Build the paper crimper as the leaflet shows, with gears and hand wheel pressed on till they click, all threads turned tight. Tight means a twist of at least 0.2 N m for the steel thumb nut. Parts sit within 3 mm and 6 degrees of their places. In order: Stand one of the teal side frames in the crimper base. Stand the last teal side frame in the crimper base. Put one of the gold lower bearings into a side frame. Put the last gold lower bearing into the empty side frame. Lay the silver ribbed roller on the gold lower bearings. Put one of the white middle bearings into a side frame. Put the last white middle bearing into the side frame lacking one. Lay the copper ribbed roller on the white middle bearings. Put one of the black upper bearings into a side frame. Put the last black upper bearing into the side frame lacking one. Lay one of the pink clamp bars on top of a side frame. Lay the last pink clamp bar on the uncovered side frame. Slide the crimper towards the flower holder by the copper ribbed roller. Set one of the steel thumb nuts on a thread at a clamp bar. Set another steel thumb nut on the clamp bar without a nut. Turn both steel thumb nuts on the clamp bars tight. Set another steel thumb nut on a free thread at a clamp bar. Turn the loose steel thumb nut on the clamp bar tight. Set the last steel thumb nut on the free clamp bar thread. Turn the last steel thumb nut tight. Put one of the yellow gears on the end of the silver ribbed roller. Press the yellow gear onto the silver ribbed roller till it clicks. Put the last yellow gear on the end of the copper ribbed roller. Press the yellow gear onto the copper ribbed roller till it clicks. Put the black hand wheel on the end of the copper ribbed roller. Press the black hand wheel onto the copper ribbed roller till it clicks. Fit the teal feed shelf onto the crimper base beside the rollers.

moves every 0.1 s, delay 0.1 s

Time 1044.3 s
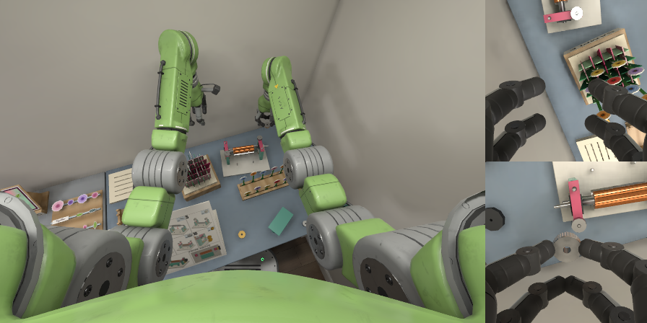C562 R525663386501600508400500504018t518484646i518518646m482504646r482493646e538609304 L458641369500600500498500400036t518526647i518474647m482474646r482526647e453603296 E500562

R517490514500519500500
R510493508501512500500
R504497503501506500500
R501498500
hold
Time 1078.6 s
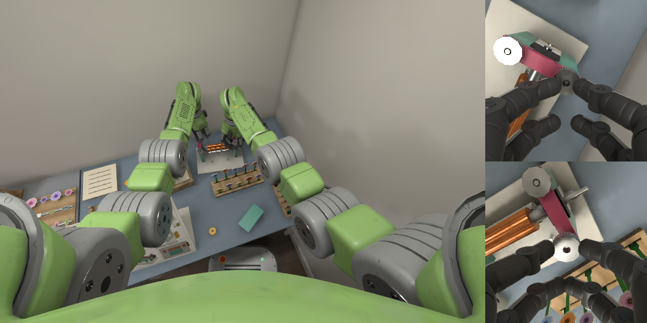C562 R488689370496600494596502471018t518484646i518518646m482504645r482493645e521607305 L450692384500600500439500580009t519513646i518488647m482488646r482513646e450611308 E500562

Ri501486495 L499497500500483500500
Ri501486495 L496497502500461500500
Ri501486495 L493498503500447501500
Ri501486495 L492499501500442500500
Ri501486495 L492498500500441500500
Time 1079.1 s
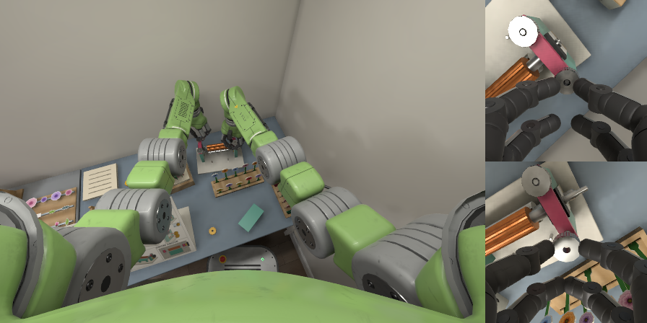C562 R488689370496600494596502471018t518484646i518518646m482504645r482493645e521607305 L448692386500600500406500533010t519513646i518487647m482488646r482513646e448611310 E500562

Ri501486495 L492499497500441500500
Ri501486495 L492498496500441500500
Ri501486495 L492499494500440500500
Ri501486495 L494499492500440500500
Ri501486495 L495499491500441500500
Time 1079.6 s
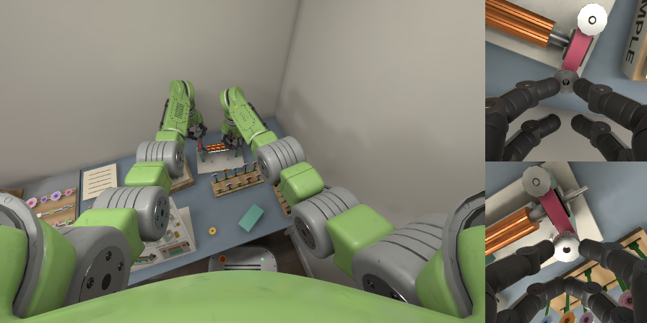C562 R488689370496600494596502471018t518484646i518518646m482504645r482493645e521607305 L443691385500600500427500432010t519513646i518487647m482488646r482513646e446615308 E500562

Ri501486495 L497499490500441500500
Ri501486495 L499499489500441500500
Ri501486495 L500500490500448500500
Ri501486495 L501501493500460500500
Ri501486495 L501503496500485500500
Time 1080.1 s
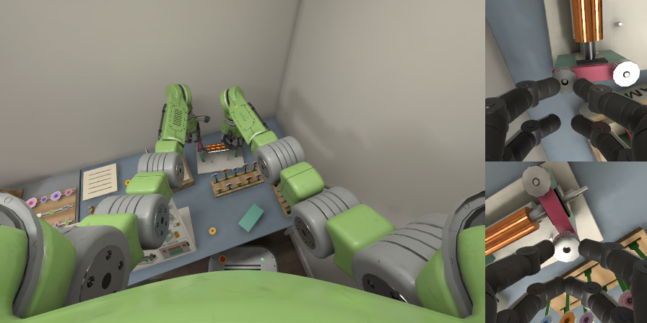C562 R488689370497600494596502471018t518484646i518518646m482504645r482493645e521607305 L442691381500600500511500401010t519513646i518487647m482488646r482513646e446620303 E500562

Ri501486495 L501503501500512500500
Ri501486495 L500502505500536500500
Ri502486495 L501502506500551501500
Ri502486495 L504501506500558501500
Ri502486495 L506501506500560500500
